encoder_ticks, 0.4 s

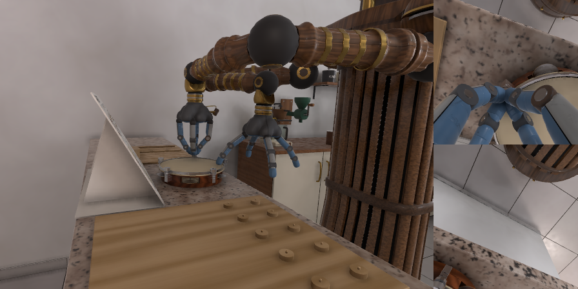R joints 37 87 -101 144 78 -87 33, 386 -77 911, 3 -1 -100, 26 97 0, 195, tips 0 -137 159, 138 0 162, 0 138 162, -138 0 161. L joints -4 90 -94 86 90 -86 66, 564 -247 944, 0 0 -100, -91 41 0, 0, tips 0 9 178, 12 -1 178, 0 -11 178, -11 0 178. Torso joints 282. Base. Camera 864 655 1121, -39 -91 -16, -92 39 3
2471,3043,901,3691,2935,1061,2424,195,0,-137,159,138,0,162,0,138,162,-138,0,161,1999,3073,979,3028,3076,1070,2802,0,0,9,178,12,-1,178,0,-11,178,-11,0,178,282,0,0,2048

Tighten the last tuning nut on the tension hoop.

2480,3042,910,3681,2961,1068,2402,195,0,-138,159,139,0,162,0,138,162,-132,0,166,1997,3073,973,3027,3076,1074,2314,0,0,6,179,14,0,179,0,-13,179,-13,0,179,276,0,0,2048
